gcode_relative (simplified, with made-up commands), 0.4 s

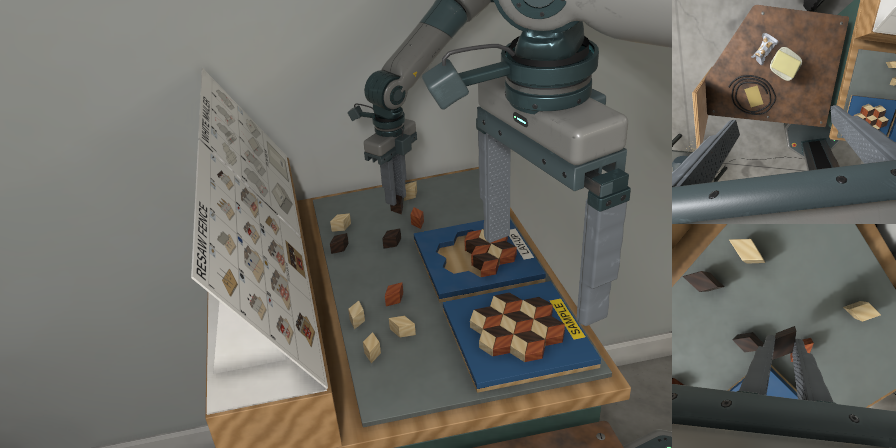R 411 -634 101, 0 -1 -100, -90 -43 0, 26. L 646 197 550, 0 0 -100, 0 -100 0, 128. Base. Camera 965 610 955, -26 -79 -56, -91 39 -13

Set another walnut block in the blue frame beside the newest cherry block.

T1 G91 G1 X-34.7 Y44.9 Z-0.5 A0.1 B-0.4 C15.3 S13.9
